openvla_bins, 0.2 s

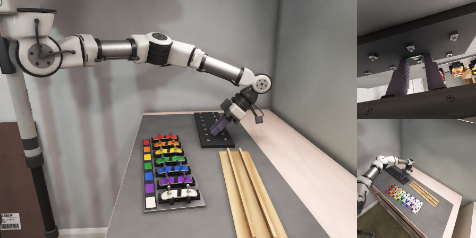R 127 41 941, -65 71 26, -4 31 -95, 24. Base. Camera 375, -2 -95 -31

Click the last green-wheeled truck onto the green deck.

128 125 127 128 129 127 1 128 128 128
